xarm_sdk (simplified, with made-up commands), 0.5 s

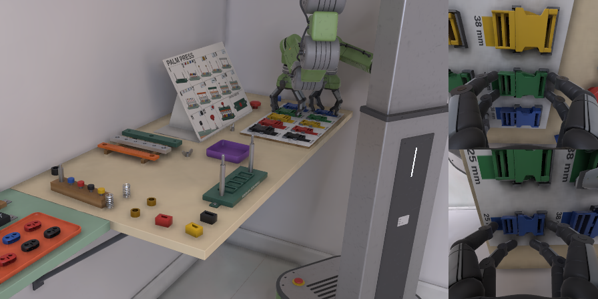R 408 -141 25, 3 -4 -100, 83 55 0, 79, tips 18 -50 147, 18 46 147, -18 18 147, -18 -19 147. L 460 12 25, 0 0 -100, 83 55 0, 81, tips 18 48 147, 18 -49 146, -18 -49 147, -18 48 147. Base. Camera -1186 1240 657, 80 -46 -37, -49 -87 4
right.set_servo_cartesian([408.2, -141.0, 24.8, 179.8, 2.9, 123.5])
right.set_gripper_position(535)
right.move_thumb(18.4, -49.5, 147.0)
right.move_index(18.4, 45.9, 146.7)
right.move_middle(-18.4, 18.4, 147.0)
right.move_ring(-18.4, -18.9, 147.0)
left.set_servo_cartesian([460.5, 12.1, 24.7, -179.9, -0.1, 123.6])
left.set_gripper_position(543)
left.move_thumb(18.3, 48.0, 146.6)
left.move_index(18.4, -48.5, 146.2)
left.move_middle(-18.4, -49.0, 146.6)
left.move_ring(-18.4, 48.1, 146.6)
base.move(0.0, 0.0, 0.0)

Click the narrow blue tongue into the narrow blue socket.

right.set_servo_cartesian([408.3, -141.1, 24.5, 180.0, 3.0, 123.5])
right.set_gripper_position(300)
right.move_thumb(18.4, -8.2, 137.6)
right.move_index(18.4, -6.8, 129.3)
right.move_middle(-18.4, -19.1, 125.3)
right.move_ring(-18.4, 18.6, 125.3)
left.set_servo_cartesian([459.8, 12.4, 23.9, -179.9, -0.1, 123.5])
left.set_gripper_position(393)
left.move_thumb(18.3, 17.3, 141.7)
left.move_index(18.4, 2.2, 132.3)
left.move_middle(-18.4, 0.9, 133.6)
left.move_ring(-18.4, -1.3, 132.9)
base.move(0.0, 0.1, 0.0)
